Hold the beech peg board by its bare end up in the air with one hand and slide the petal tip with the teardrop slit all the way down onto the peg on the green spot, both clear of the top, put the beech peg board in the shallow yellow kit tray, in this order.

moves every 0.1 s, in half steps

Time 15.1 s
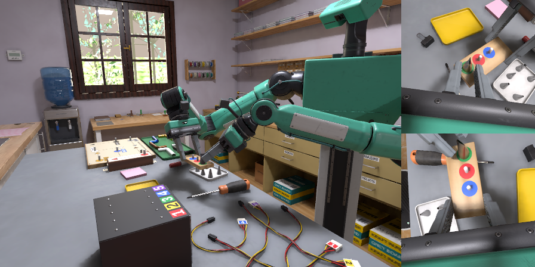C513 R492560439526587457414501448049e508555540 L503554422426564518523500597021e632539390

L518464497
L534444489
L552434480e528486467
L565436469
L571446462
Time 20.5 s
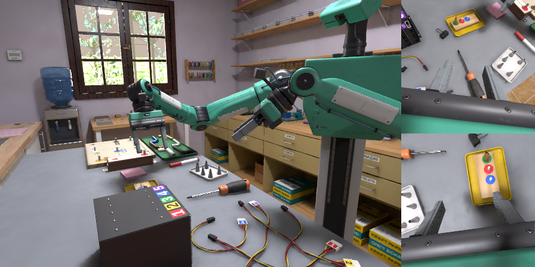C513 R460553442522586454409502459080e501542535 L524535411426564518523500597050e647534376

hold
hold
hold
hold
hold
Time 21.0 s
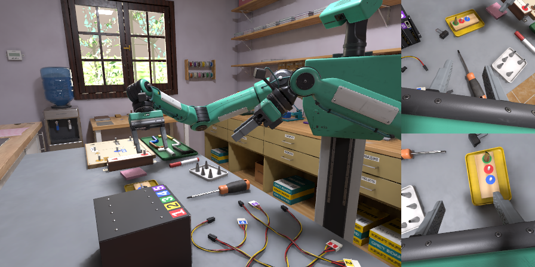C513 R460553442522586454409502459080e501542535 L524535411426564518523500597050e647534376

hold
R504496501
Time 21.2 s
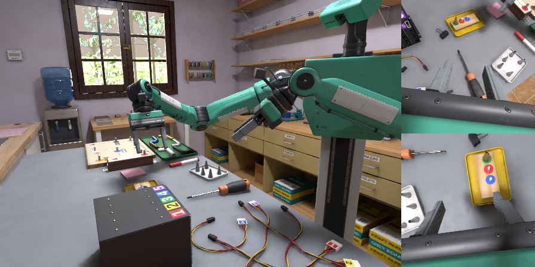C513 R460553442522586454409502459080e501542535 L524535411426564518523500597050e647534376

done
